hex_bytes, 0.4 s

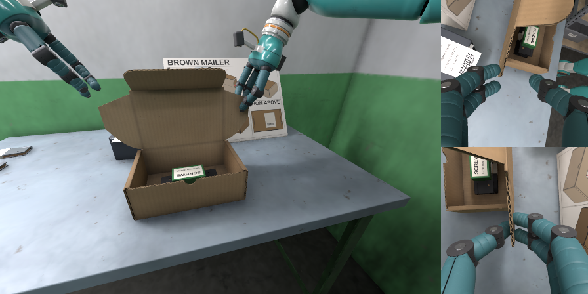R 53 102 416, -41 91 -10, -25 0 97, 0, tips 0 -9 144, 12 4 145, -12 5 146. L -247 45 324, 54 84 5, 40 -21 -89, 34, tips 0 27 145, 12 -25 147, -12 -25 147. Base. Camera 268, 0 47 88, 100 0 0

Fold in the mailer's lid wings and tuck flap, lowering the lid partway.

800800800800800800FFF800800800800800800800800800807792843931680AAEB9B800800800800800800800800800800800800
